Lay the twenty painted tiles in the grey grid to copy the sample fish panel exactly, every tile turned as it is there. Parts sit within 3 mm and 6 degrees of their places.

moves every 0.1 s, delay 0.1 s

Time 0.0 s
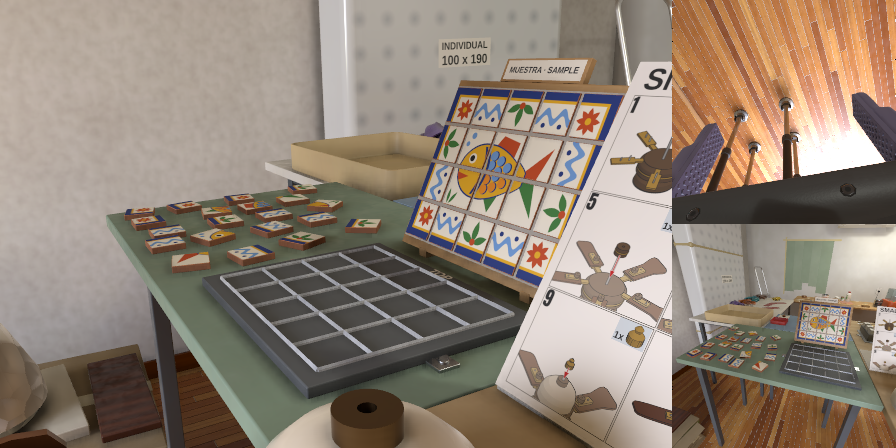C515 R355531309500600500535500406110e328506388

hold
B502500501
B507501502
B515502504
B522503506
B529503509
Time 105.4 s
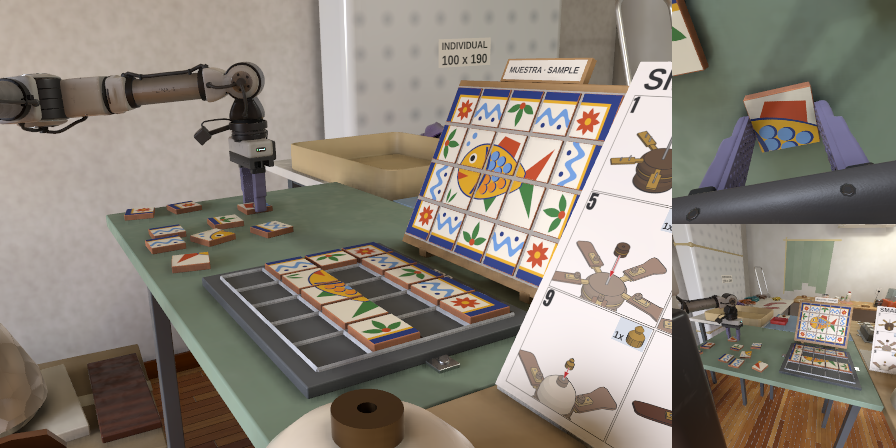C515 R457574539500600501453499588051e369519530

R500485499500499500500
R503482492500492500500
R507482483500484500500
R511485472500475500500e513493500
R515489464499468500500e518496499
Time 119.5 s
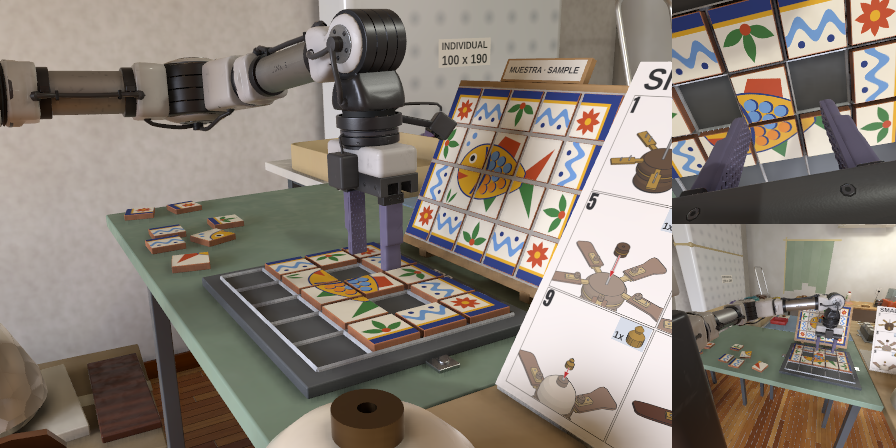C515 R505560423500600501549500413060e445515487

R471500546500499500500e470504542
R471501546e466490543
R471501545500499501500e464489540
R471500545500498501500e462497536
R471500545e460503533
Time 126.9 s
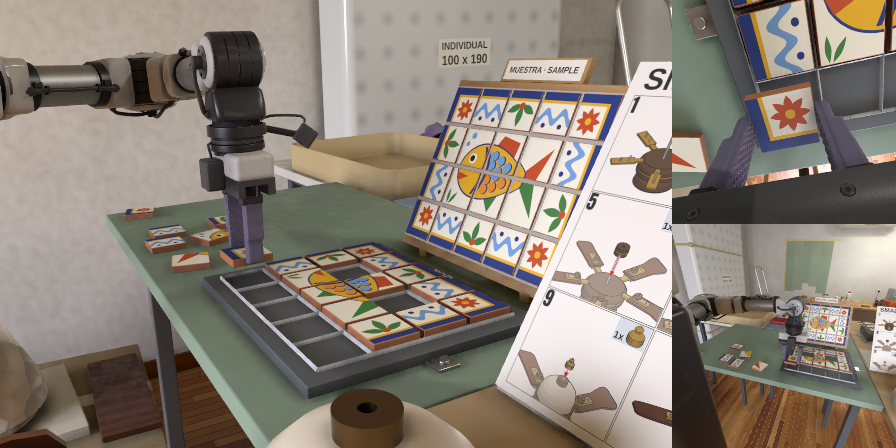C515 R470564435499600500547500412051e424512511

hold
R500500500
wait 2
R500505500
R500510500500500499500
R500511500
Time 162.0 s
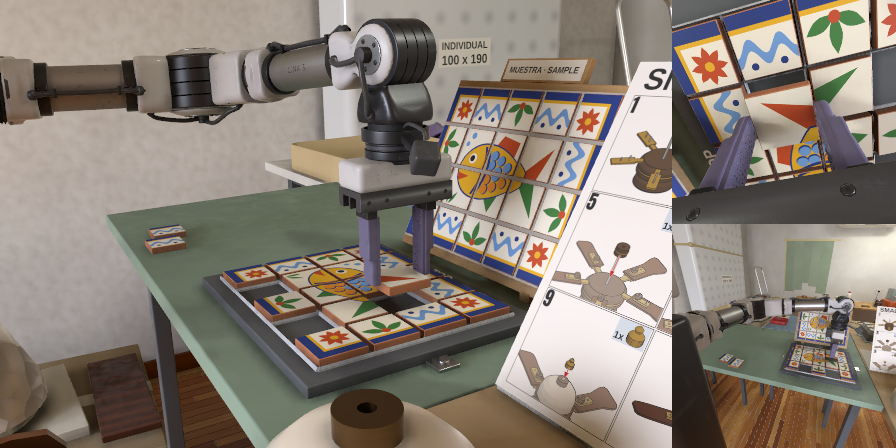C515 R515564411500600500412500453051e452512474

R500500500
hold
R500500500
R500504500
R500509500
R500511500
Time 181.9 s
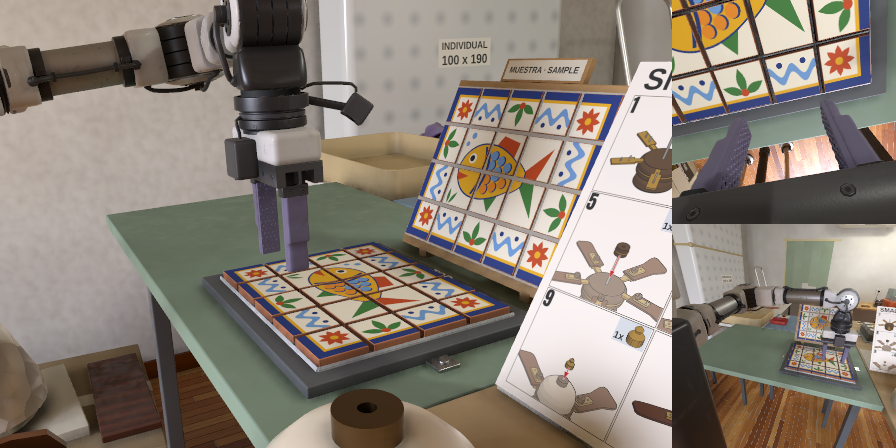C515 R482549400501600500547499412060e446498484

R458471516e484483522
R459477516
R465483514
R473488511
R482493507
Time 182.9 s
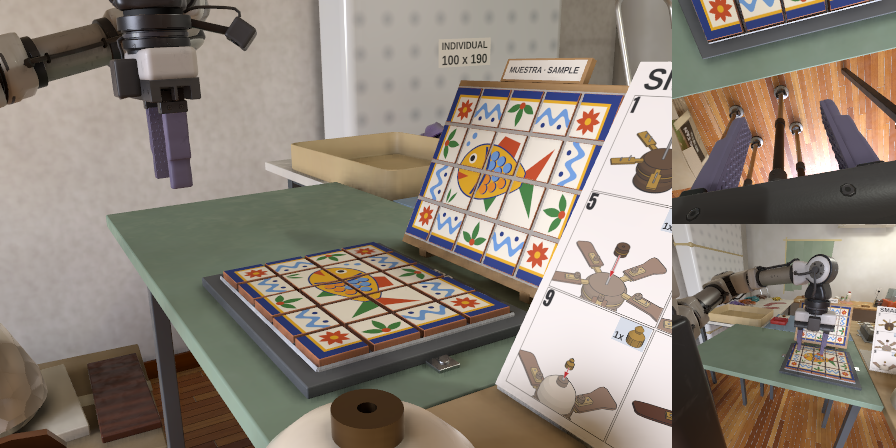C515 R457534409500600500547499412060e437492495

hold
hold
hold
hold
hold
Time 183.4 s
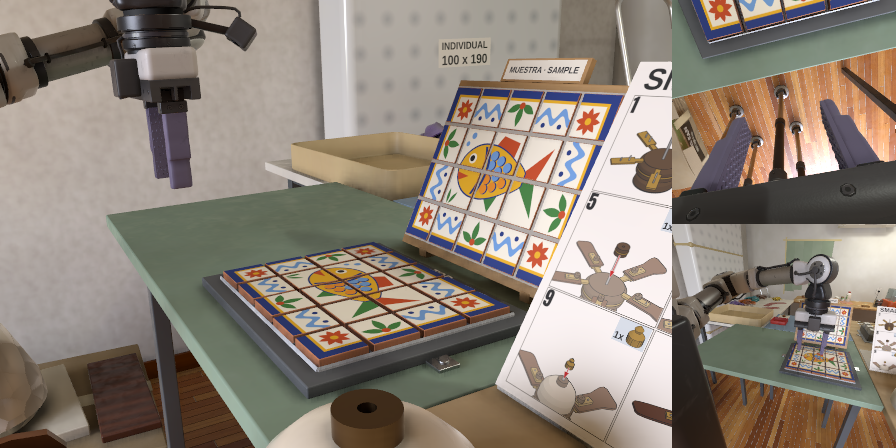C515 R457534409500600500547500412060e438492495

done
